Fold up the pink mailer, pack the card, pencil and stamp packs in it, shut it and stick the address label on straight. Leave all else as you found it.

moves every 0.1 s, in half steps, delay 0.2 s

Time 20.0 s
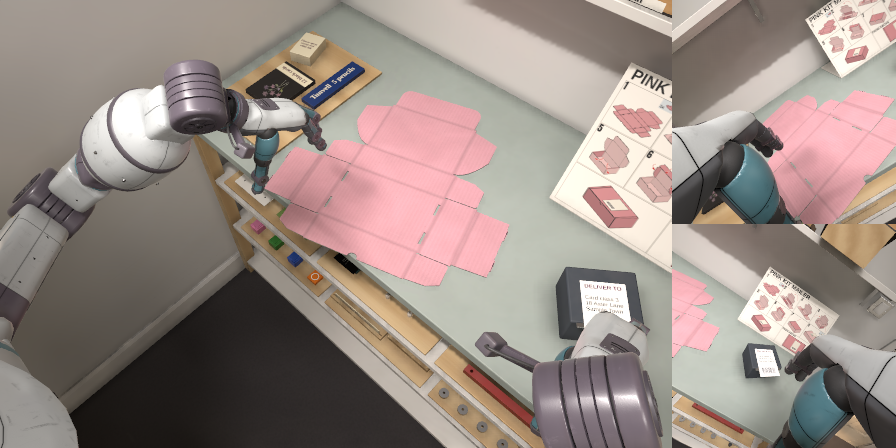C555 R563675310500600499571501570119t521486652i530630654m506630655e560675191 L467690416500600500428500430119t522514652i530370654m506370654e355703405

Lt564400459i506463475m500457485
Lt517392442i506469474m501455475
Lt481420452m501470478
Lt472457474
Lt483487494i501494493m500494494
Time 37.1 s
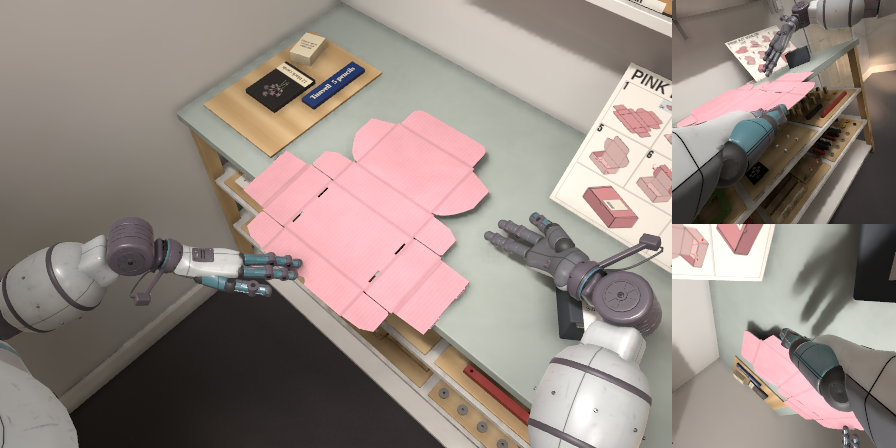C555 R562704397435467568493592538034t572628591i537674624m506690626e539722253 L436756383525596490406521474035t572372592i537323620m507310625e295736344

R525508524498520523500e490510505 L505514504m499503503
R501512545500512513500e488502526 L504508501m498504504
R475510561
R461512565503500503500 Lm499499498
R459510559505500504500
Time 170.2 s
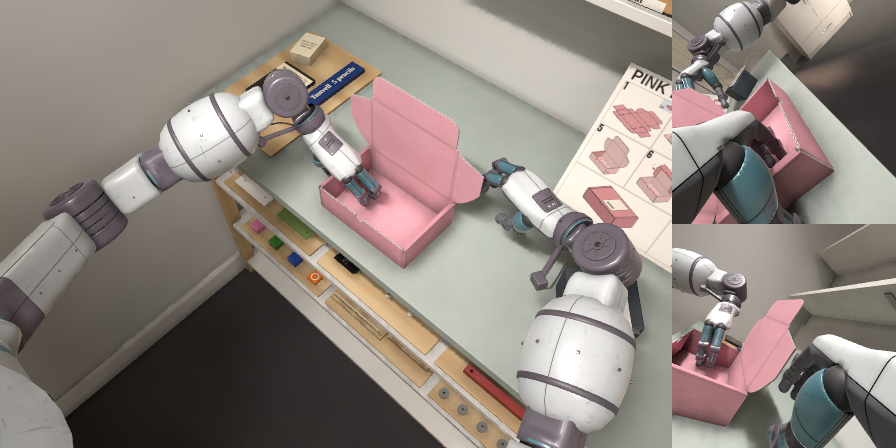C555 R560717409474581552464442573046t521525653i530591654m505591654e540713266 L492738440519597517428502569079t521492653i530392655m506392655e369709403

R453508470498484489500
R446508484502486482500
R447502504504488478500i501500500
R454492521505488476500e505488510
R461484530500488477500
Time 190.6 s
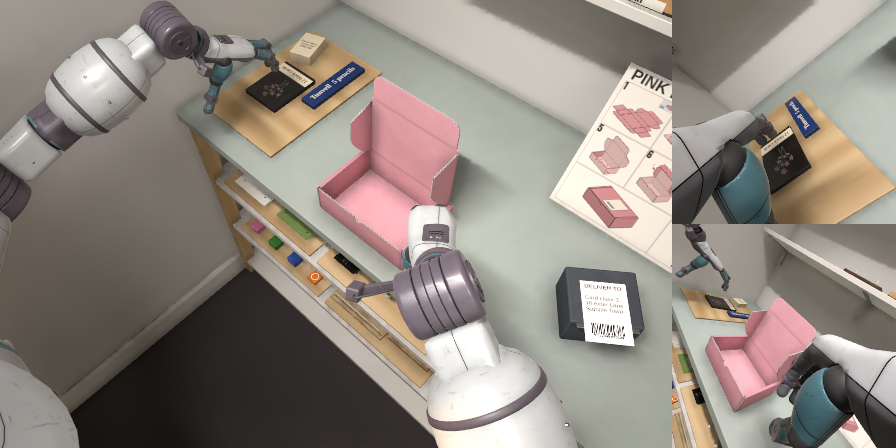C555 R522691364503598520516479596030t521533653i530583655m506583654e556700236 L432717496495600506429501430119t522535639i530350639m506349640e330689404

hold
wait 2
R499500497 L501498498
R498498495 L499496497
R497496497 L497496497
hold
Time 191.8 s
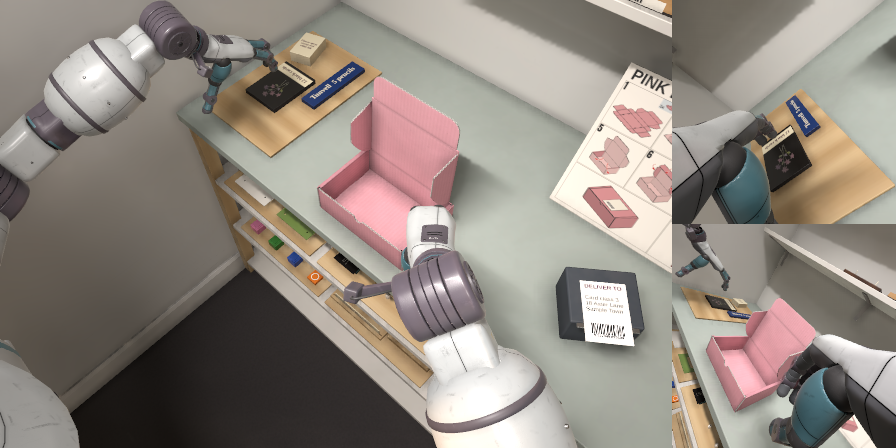C555 R521690363503598520516479596030t521533653i530583655m506583654e556700236 L432716495494600507429501429119t522535639i530350639m506349640e330689404

B533491503
B545488504
B551486504
B550487504
B542489503
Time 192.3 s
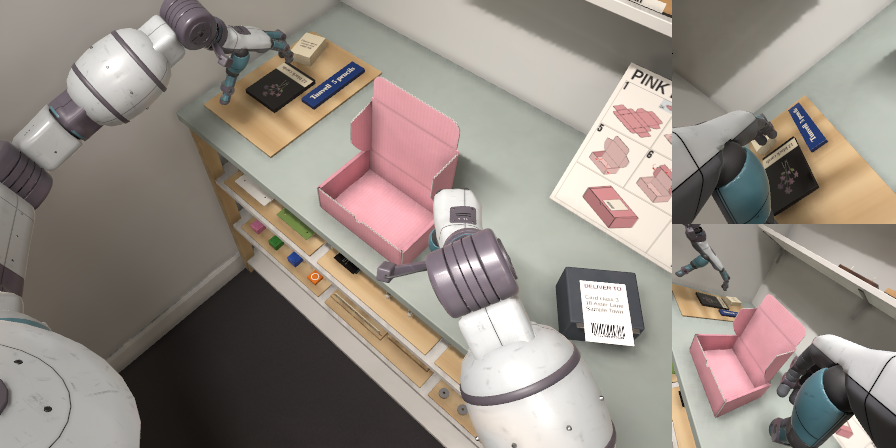C555 R534690372504598521515479597030t521533653i530583655m506583654e567700243 L443716503494600507430501429119t522535639i530350639m506349640e340689410

B529492502
B513496501
hold
hold
hold
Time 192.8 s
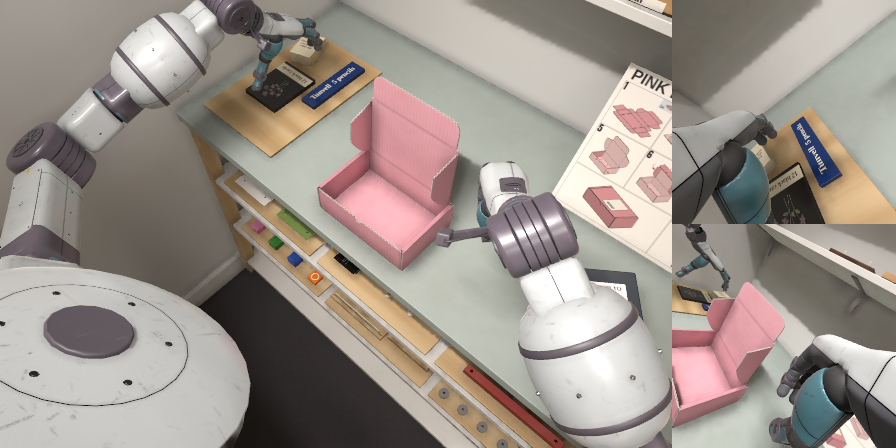C555 R549691382503598520515480597030t521533653i530583655m506583654e585700255 L457717512493600506430500428119t522535639i530350639m506349640e356689419

hold
hold
hold
hold
hold
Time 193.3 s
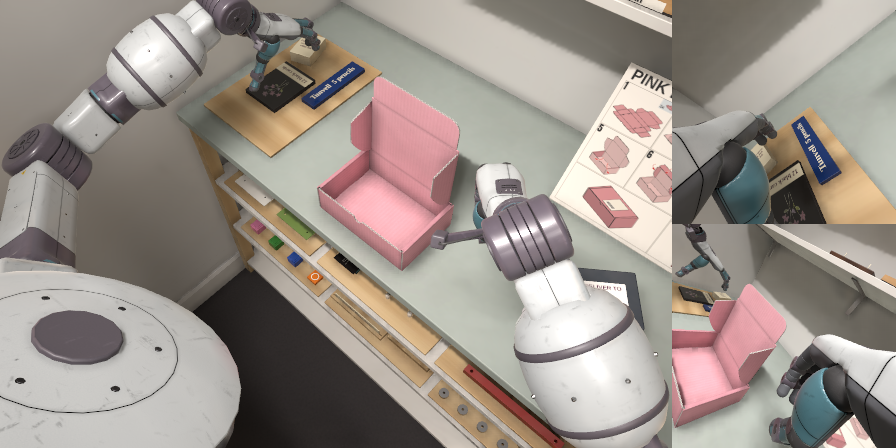C555 R548690382503598520515479597030t521533653i530583655m506583654e584700255 L456717512494600506430500428119t522535639i530350639m506349640e355689419

L500500500
hold
L497524508
L491554518
L490570522
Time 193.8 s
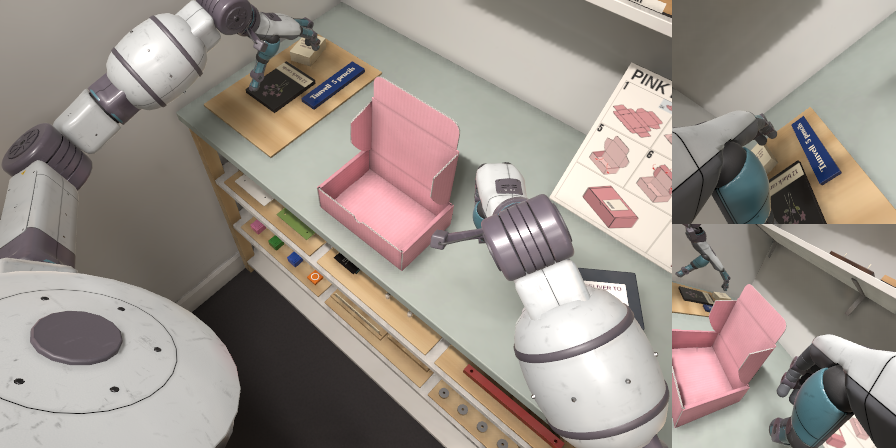C555 R548690381503598520515479597030t521533653i530583655m506583654e584700255 L456717512494600507430501428119t522535639i530350639m506349640e356689419

L490570522500502500500
L493572514
L497570508
L499556502500500500500
L499538502
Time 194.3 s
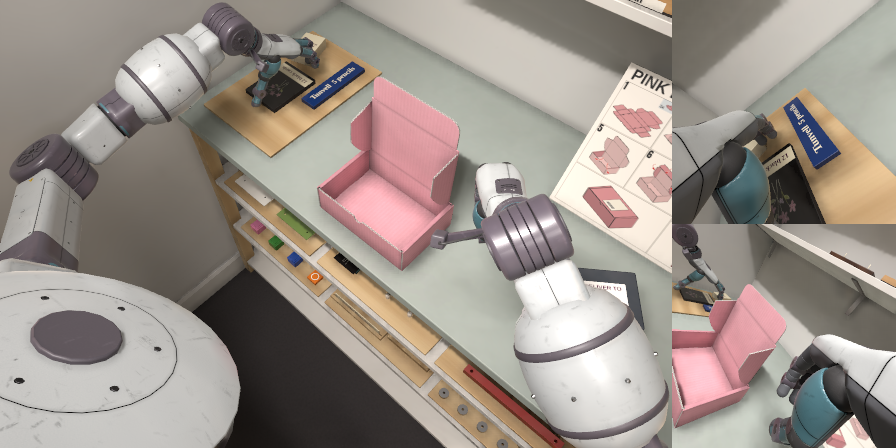C555 R548690382503598520515479597030t521533653i530583655m506583654e584700255 L454736517494600506430500429119t522535639i530350639m506349640e357694418

L498520499
Lt500499500m500501501
L500506500t500495502i500503503m500505504
L502502501t500491505i500507506m500509507
L500500500t500488507i500510508m500512509
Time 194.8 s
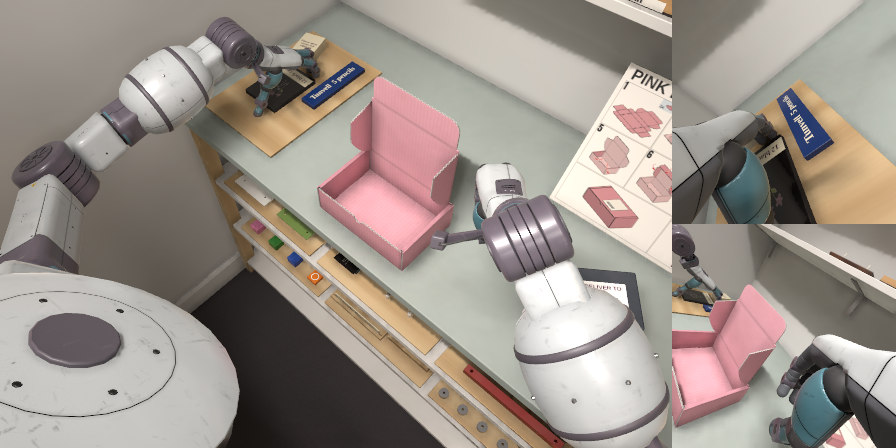C555 R548690381503598521515479597030t521533653i530583655m506583654e584700255 L454742517494600507430501429119t522536639i530350639m506348640e357697416

L499500497i500512508m500514509
L499502497i500512508m500516509
L500504500i500505503m500514507
L498504499t500497502i500499499m500510504
Li500502500m500506501
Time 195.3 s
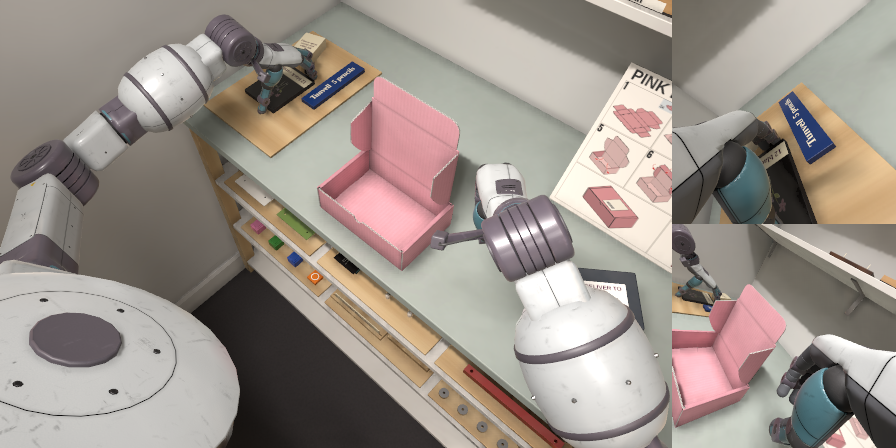C555 R548690381503598521515479597030t521533653i530583655m506583654e584700255 L454739517495600508430502429119t521524646i530362650m505357650e356697417

Lt500502498i500509504m500507501
Lt500497499i500513505m500508501
Lt500494501i499513505m501509502
Lt500492502i500509503m501507501
Lt500491503i500511504m501507502
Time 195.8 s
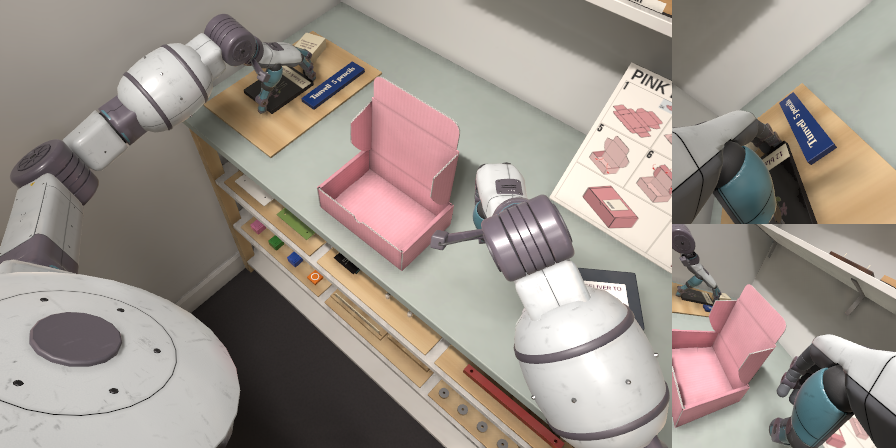C555 R548690381503598520515479597030t521533653i530583655m506583654e584700255 L454739517495600508430502429119t521524645i530366651m505362651e356697417

Lt500491503i500513505m500507503
L500508500
L500500500m500507502
L500488500
L501454498e505478510
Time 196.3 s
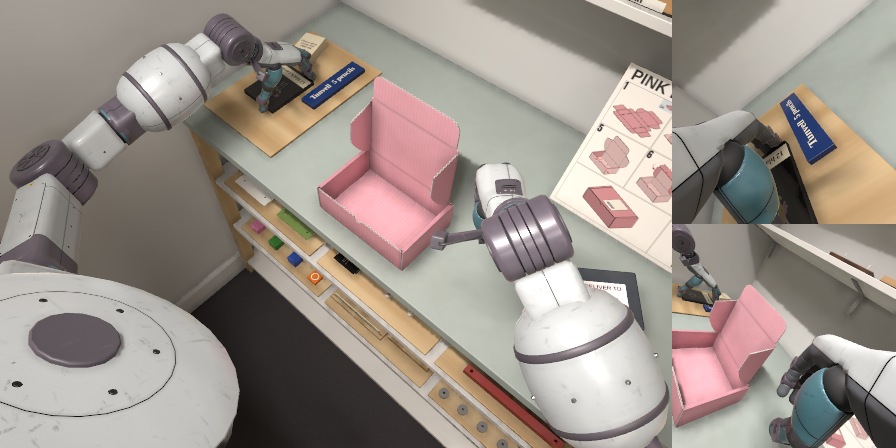C555 R548690381503598521515479597030t521533653i530583655m506583654e584700255 L454739517496600508430502429119t522520647i530365651m506365652e356697416

L500416496497502501500e501466513
L496406482499512502500
L498422465499522502500
L496442454500530500500
L494458447498536499500
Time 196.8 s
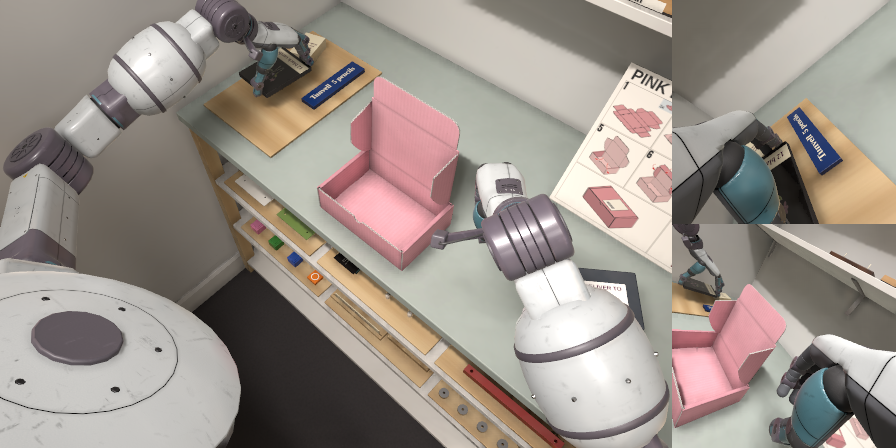C555 R548690381503598520515479597030t521533653i530583655m506583654e584700255 L454723514494600507425500433119t523521647i531366652m506366653e355691418

L492468442497538501500
L494472440498538499500
L495478438498538499500
L494486436498538499500t498492502i499512504m500504501
L492490435498538499500
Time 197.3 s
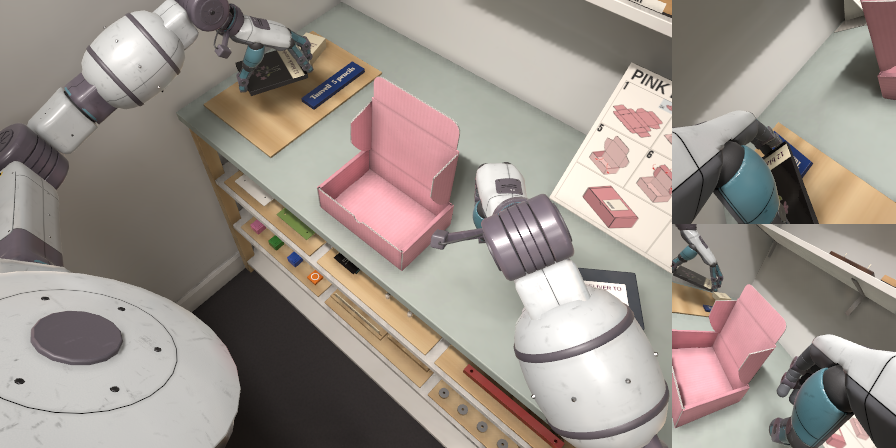C555 R548690381503598520515479597030t521533653i530583655m506583654e584700255 L452712499497600509408500462119t523521647i531366652m506366653e347685416

L493496433496538500500
L493496433496538500500
L493500431498538499500e473482488
L493500431498538499500e474482488
L493500431497538501500
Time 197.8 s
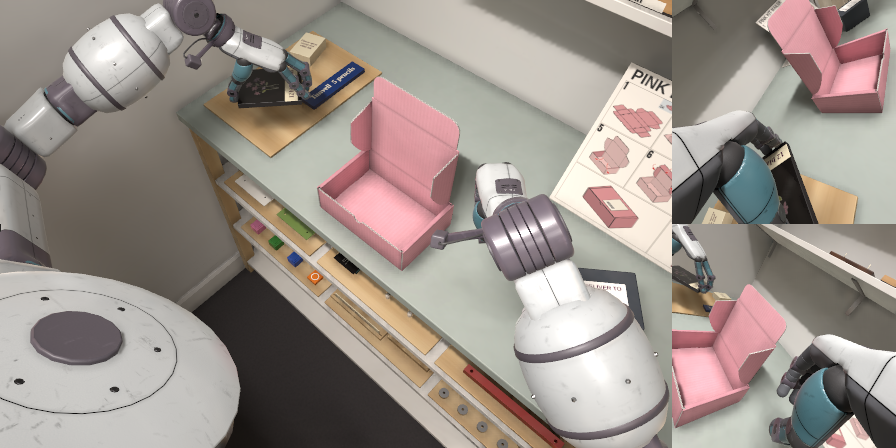C555 R548690381503598520515479597030t521533653i530583655m506583654e584700255 L451710481500600509400500497119t522521648i530366652m506366653e339682413

L493502431497538501500
L497502433498538499500
L501502434497538501500
L508502437497538501500
L518504439497538501500t498490502m500503500
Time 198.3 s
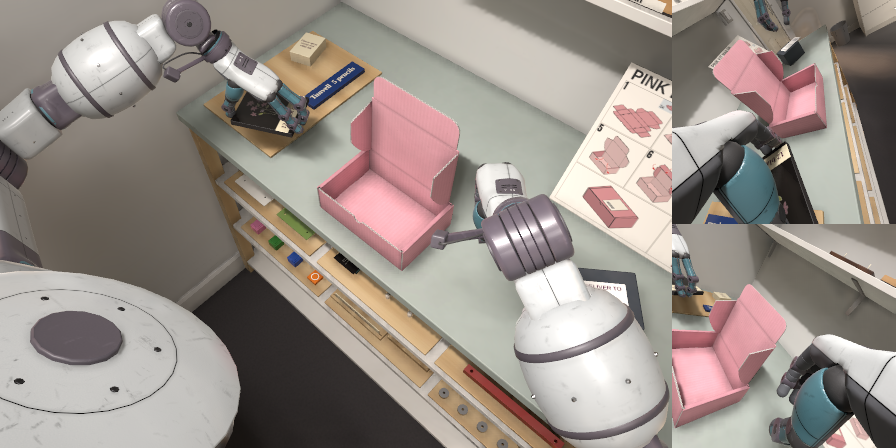C555 R548690381503598520515479597030t521533653i530583655m506583654e584700255 L449710463503600509405500532119t522521648i530366652m506366653e333678410

L528506442497538501500
L538508442497538501500
L548508439498536499500e553540519
L562508431498526499500e555538518
L573506424497514501500e556538516
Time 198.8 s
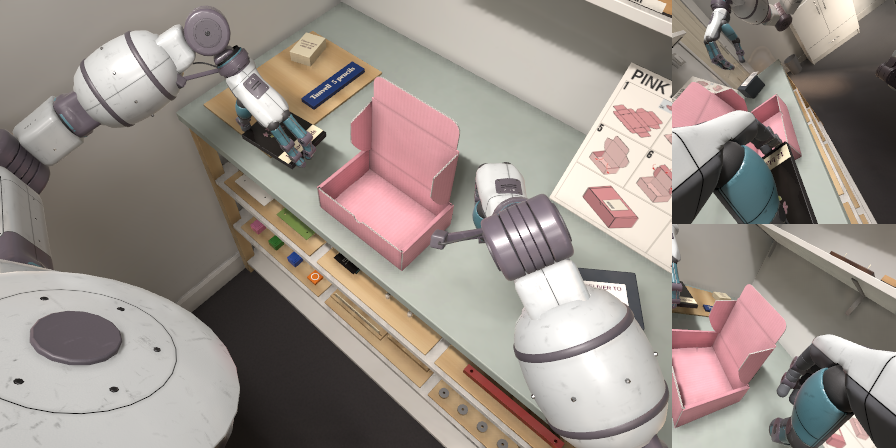C555 R548690381503598520515479597030t521533653i530583655m506583654e584700255 L456712447505600507422500563119t521520648i530366652m506366653e339684412

L580506423e556534516
L581506425e557534514
L580508427
L582510432
L588518445
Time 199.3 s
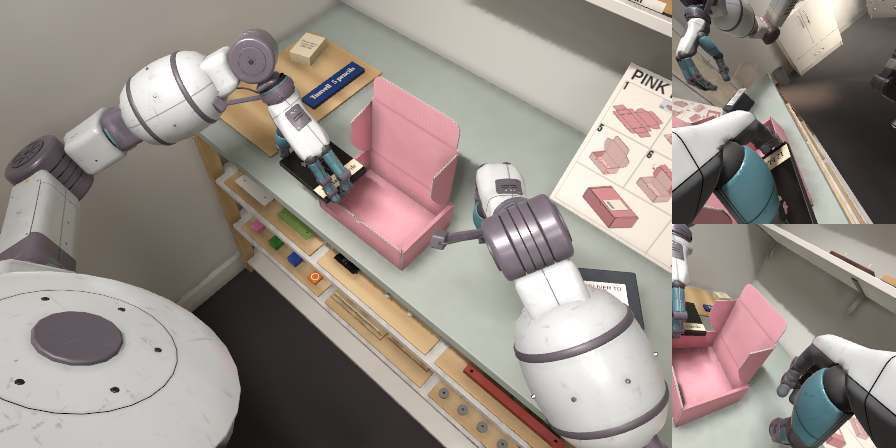C555 R548690381503598520515479597030t521533653i530583655m506583654e584700255 L476714426505600506429499570119t521520648i530366652m506366652e355694417

L594528460t500490502i500511504
L577526475501500498500
L552520485
L525508494
L507502498
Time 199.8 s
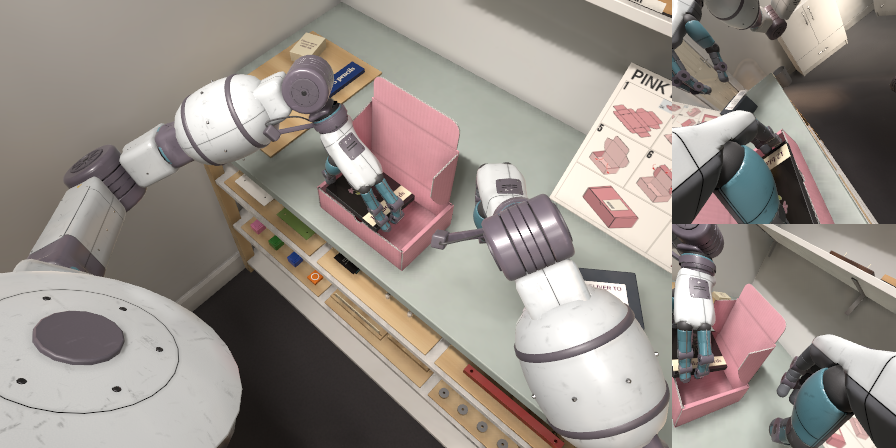C555 R548690382503598520515480597030t521533653i530583655m506583654e584700255 L499719415505600506428499570119t522520648i531365651m506365652e376705419

hold
hold
L506534507
L513568511
L513586511
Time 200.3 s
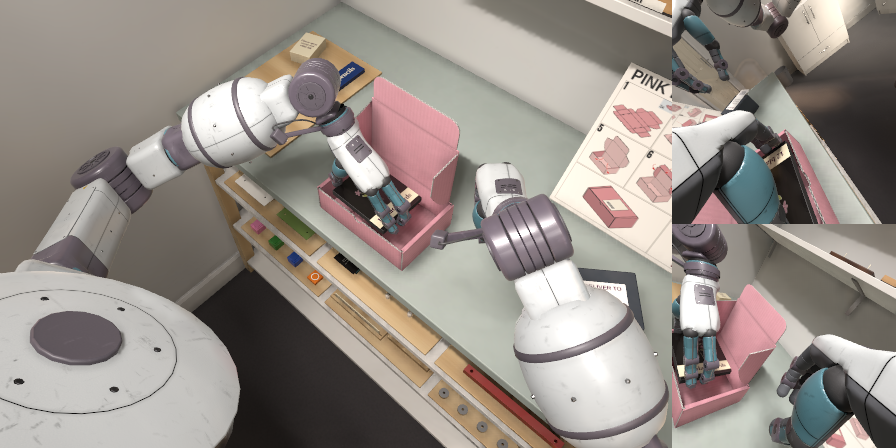C555 R548690381503598520515479597030t521533653i530583655m506583654e584700255 L501721415506600506428500570119t522520648i531365651m506365652e379706419

L507580509
L501554503
L500526500
L500512500e494498500
L498512499
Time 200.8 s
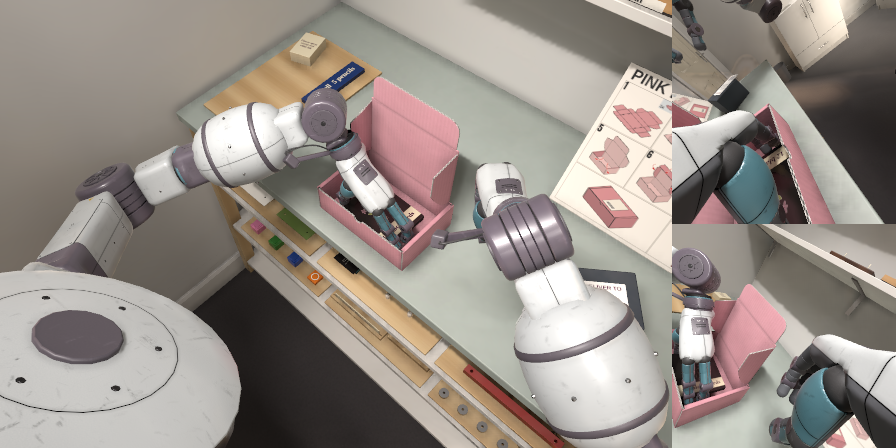C555 R548690382503598520515479597030t521533653i530583655m506583654e584700255 L503739417506600506428500570119t522520648i531365651m506365652e379713416

L498512499
hold
hold
L502500501500500500500
hold
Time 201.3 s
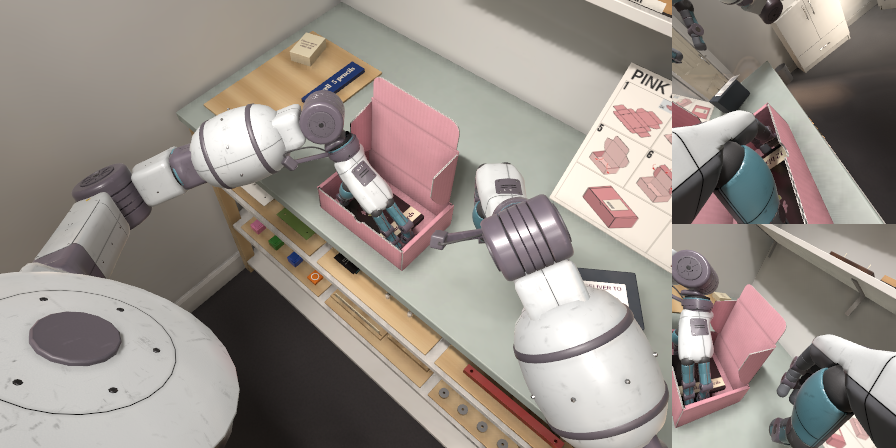C555 R548690381503598520515479597030t521533653i530583655m506583654e584700255 L503740417507600505428502570119t522519648i530364651m505365652e377713415

hold
hold
L500500500500500500500
hold
hold
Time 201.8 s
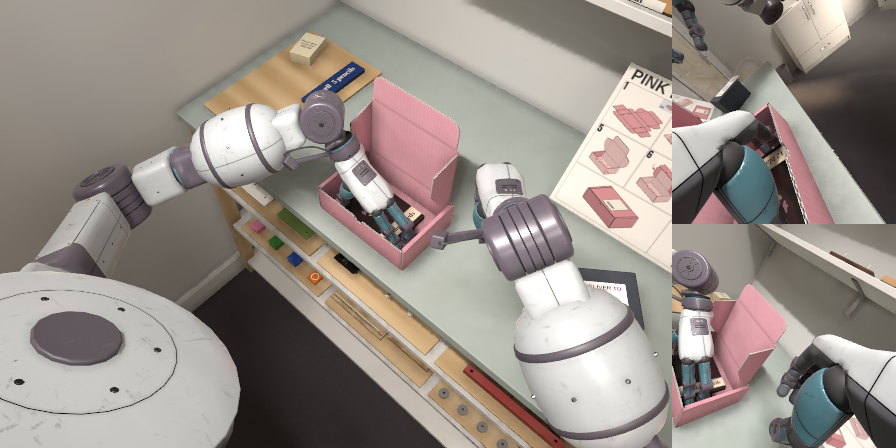C555 R548690381503598520515479597030t521533653i530583655m506583654e584700255 L504740417508600505428502570119t522519648i531364651m506365652e377713415

hold
Li499511504
Lt499496501i500505502m500502500
Lt500501500i500499500m500499500
hold
Lt500501499m500499499
Li500499499m500499499
Lt500501498i500497498m500498498
Lt501505496i500490494m500495496
Lt505510494i500489491m500492495
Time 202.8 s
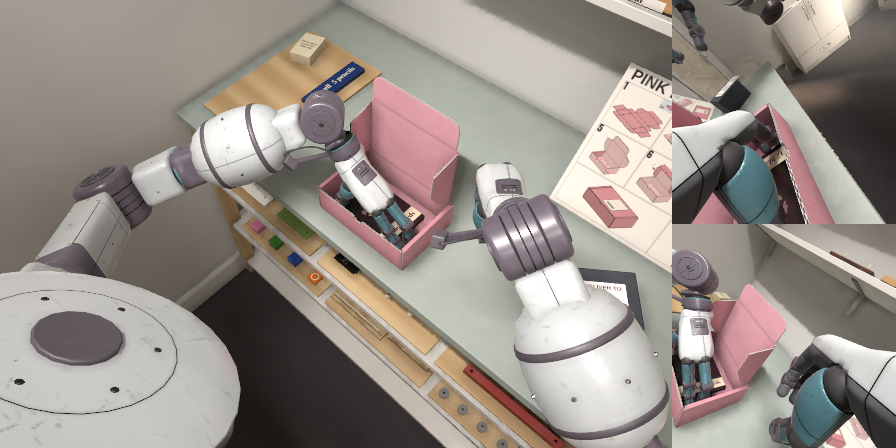C555 R548690381503598520515479597030t521533653i530583655m506583654e584700255 L504740417508600504428503570119t522522647i531363651m506363651e377713415

Lt498509494i500488488
Lt498504498i500495494m500497498
Lt497499501i500500499
Lt501497501i499503503
Lt500497501
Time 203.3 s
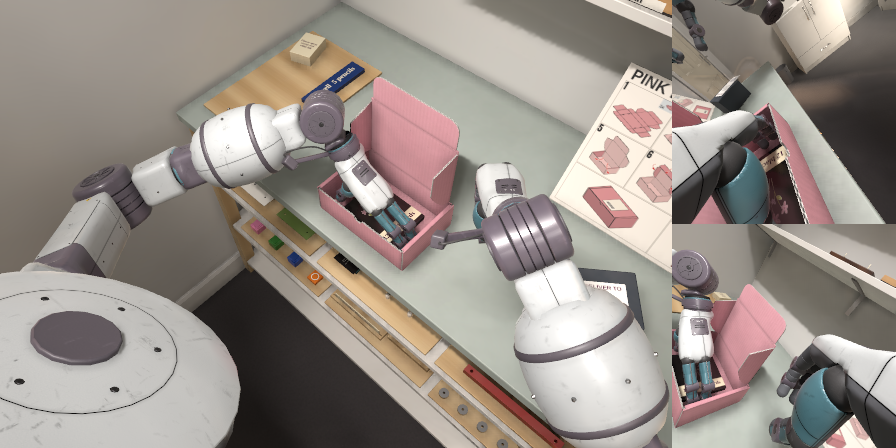C555 R548690381503598520515479597030t521533653i530583655m506583654e584700255 L504740417508600505428502570119t521531641i530352641m506355646e377713415

hold
L501474498503500503500
L499432497
L491408495501498503500
L483410494499492502500t500501500m500501500
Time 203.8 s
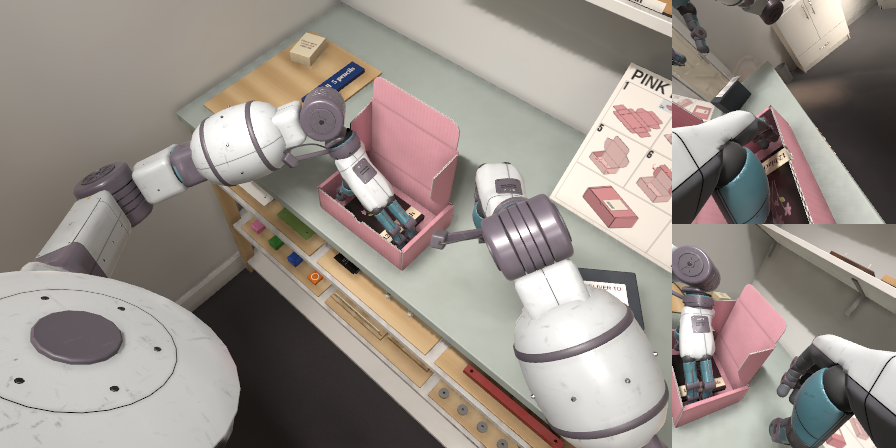C555 R548690382503598520515479597030t521533653i530583655m506583654e584700255 L504736417507600506428501570119t521528643i530355644m506356646e378712416

L470426489498484499500t500498502i500503503m500504503
L457446484498476499500t500494504i500507505m500508505
L445464488497470501500t500491506i500510507m500510507
L441476498497466501500t501490506i500511506m500511506
L442484513498464499500t501492505i500511506m500511504
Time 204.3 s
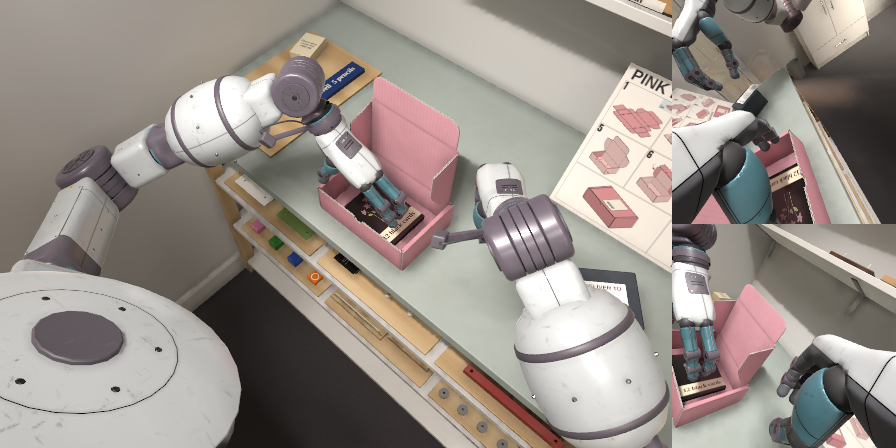C555 R548690381503598520515479597030t521533653i530583655m506583654e584700255 L496716414505600507419500559119t521525645i529360647m506361649e373704419

L445490527496464499500i500511504m500512502
L447492540496464499500t500494503i500511503m500511501e419452483
L446494548497464501500t500492502i500509501m500511500
L446494553497464501500t500490502i500509500m500511500
L449494552498464499500t500489501i500509499m500511499
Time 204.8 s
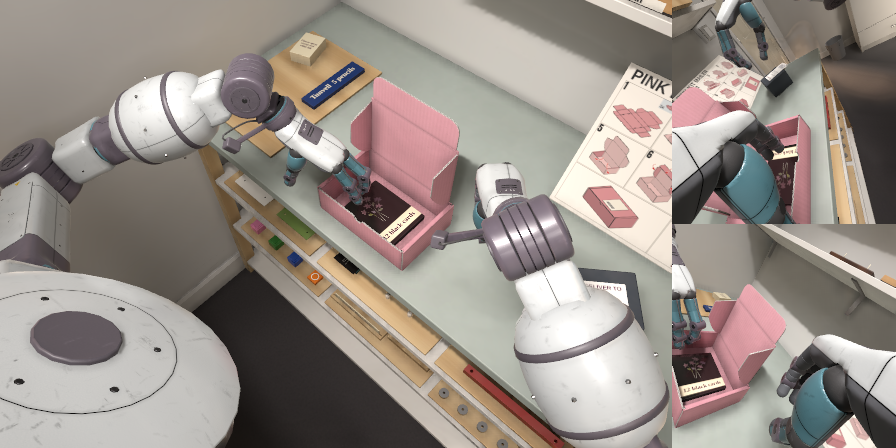C555 R548690381503598521515479597030t521533653i530583655m506583654e584700255 L480712420503600505404502528116t522514652i529377655m506378655e350694415

L447496551498464499500t500488501i500510500m500511500
L447496551498464499500i500510500m500511500
L447494551500464500500t500495498i501510500m500505500
L447494551500464500500t500494499i501505500m500504500
L453494553498464499500t499491500i500505500m500502500
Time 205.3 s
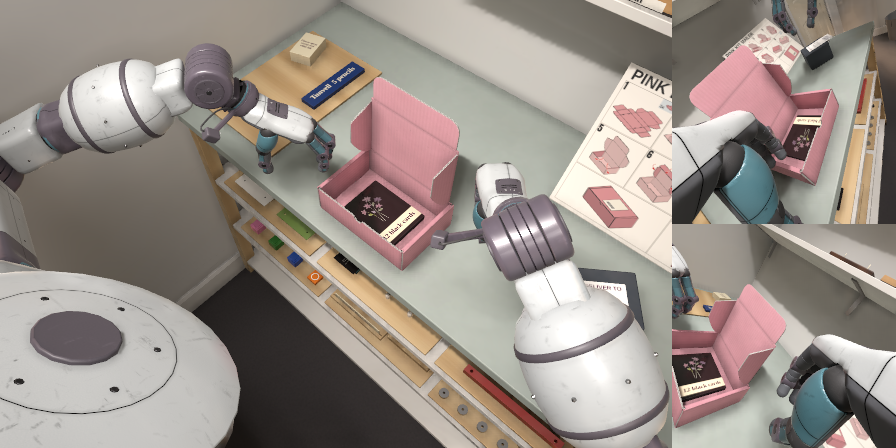C555 R548690381503598521515479597030t521533653i530583655m506583654e584700255 L466711434502600503400502493084t522498654i529392655m506395654e332678409

L461496554498464499500t499494500
L474498559499464502500t500494500i500502500
L488498562499464502500t500496500
L506500564498464499500t500498500i500502500m500501500
L518500566500464500500t500494500i500505500m500503500
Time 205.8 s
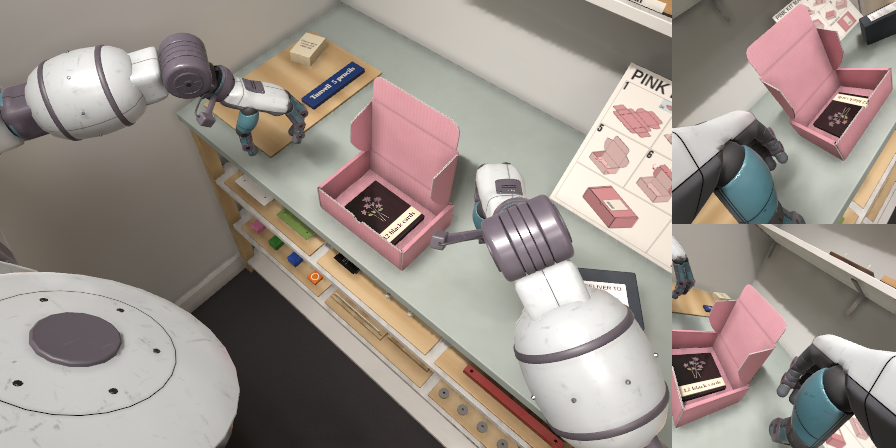C555 R548690381503598521515479597030t521533653i530583655m506583654e584700255 L455709449500600502408501460070t521489653i530398655m506398654e322663404

L525500565499464502500t500499500i500501500m500501500e555574529
L528500563499464502500t500499500i500498500m500499500e562568529
L527500559502464501500
L525502554502464501500
L523500549502464501500
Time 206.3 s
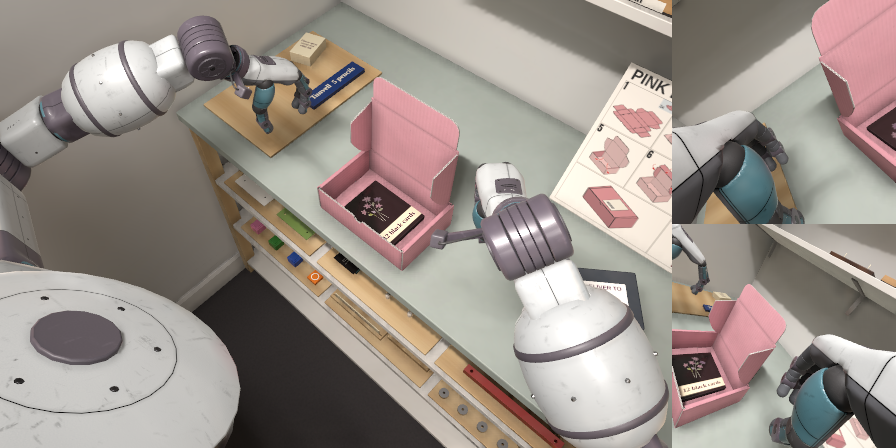C555 R548690381503598520515479597030t521533653i530583655m506583654e584700255 L460709467501600499427500431066t521486653i530399655m506399654e334679410

L521500546501464503500
L522500544503464503500
L522500544504464501500
L521500542502464501500
L520500544501462503500
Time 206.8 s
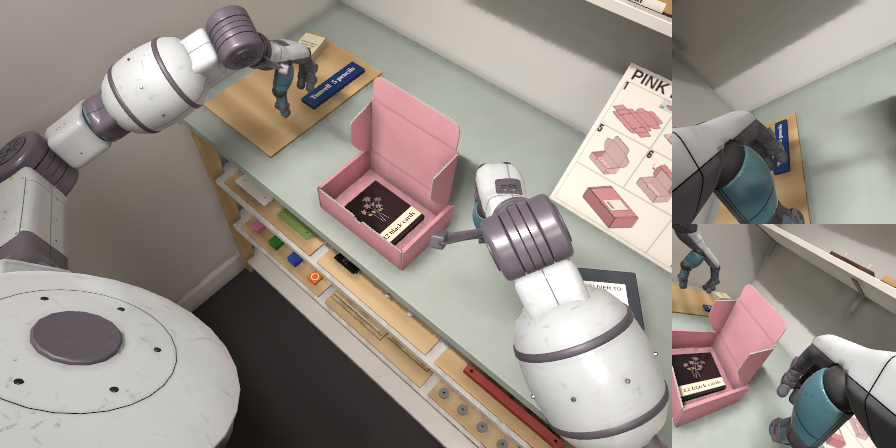C555 R548690381503598520515479597030t521533653i530583655m506583654e584700255 L465709480501600499455500411067t521486653i530398655m506398654e349690416

L520500544503462503500
L521500542502464501500
L521500542502464501500
L521502542501464503500
L521504542501464503500e567500514
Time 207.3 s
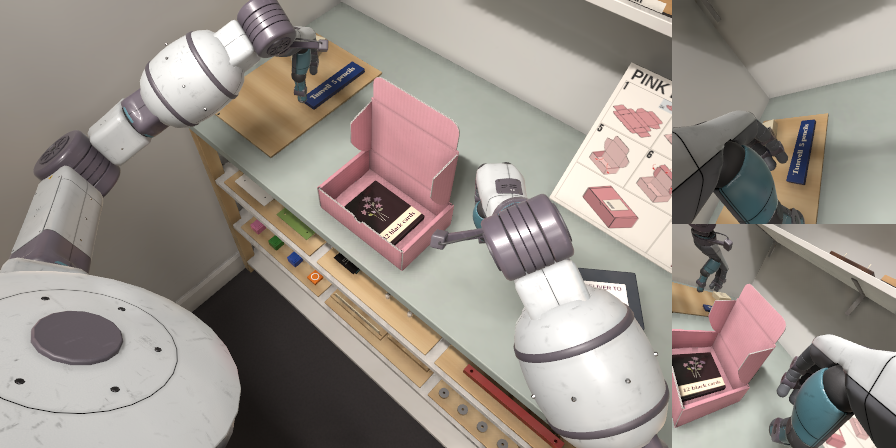C555 R548690381503598520515479597030t521533653i530583655m506583654e584700255 L470709492501600499489499401067t521486653i530398655m506398654e366696420

L521504542503464503500
L522508540503464503500
L522512540502464501500
L520514539502464501500
L518516537501464503500
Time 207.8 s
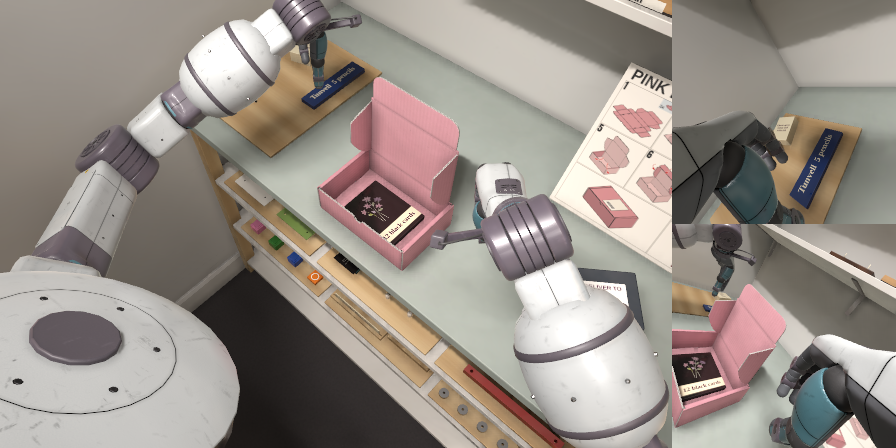C555 R548690381503598520515479597030t521533653i530583655m506583654e584700255 L475711504501600499523499403067t521486653i530398655m506398654e384696424

L520520537501464503500
L520522537501464503500
L518520537502464501500
L520520537502464501500
L517518530501470503500
